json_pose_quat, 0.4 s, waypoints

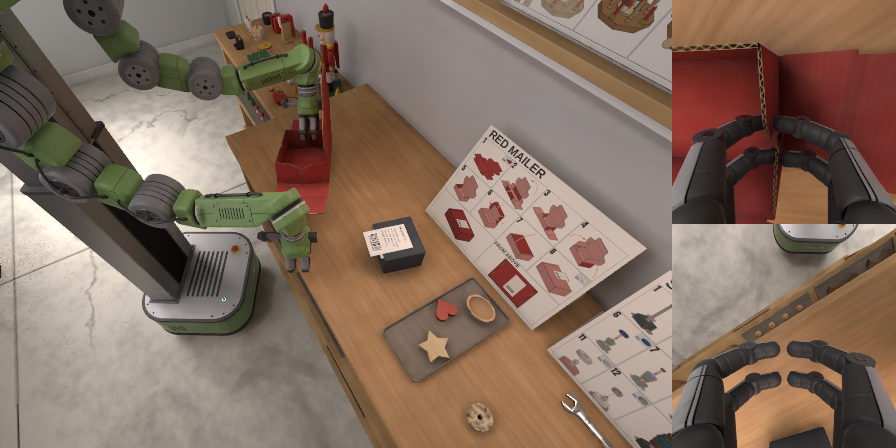R 564 -250 39, 0 11 -99, -1 99 11, 6, tips 18 -11 130, 18 11 130, -18 11 131, -18 -11 130. L 558 221 29, 1 -38 -92, 4 92 -38, 0, tips 19 -5 132, 18 -18 138, -18 -12 130, -18 3 125. Base. Camera 699 -711 870, -4 56 -82, 100 3 -4
{"right": {"position": [0.564, -0.250, 0.039], "rotation": [0.000, 0.006, -0.999, -0.053], "gripper": 0.006, "thumb": [0.018, -0.011, 0.130], "index": [0.018, 0.011, 0.130], "middle": [-0.018, 0.011, 0.131], "ring": [-0.018, -0.011, 0.130]}, "left": {"position": [0.558, 0.221, 0.029], "rotation": [0.011, 0.017, 0.981, -0.194], "gripper": 0.000, "thumb": [0.019, -0.005, 0.132], "index": [0.018, -0.018, 0.138], "middle": [-0.018, -0.012, 0.130], "ring": [-0.018, 0.003, 0.125]}, "base": [0.000, 0.000, 0.000]}

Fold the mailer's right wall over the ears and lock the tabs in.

{"right": {"position": [0.566, -0.224, 0.026], "rotation": [0.001, 0.007, -0.988, -0.153], "middle": [-0.018, 0.011, 0.130], "ring": [-0.018, -0.011, 0.131]}, "left": {"position": [0.553, 0.222, 0.014], "rotation": [-0.003, 0.011, 0.981, -0.192], "thumb": [0.019, -0.019, 0.119], "index": [0.018, 0.002, 0.130], "middle": [-0.018, 0.018, 0.111], "ring": [-0.018, -0.016, 0.112]}}
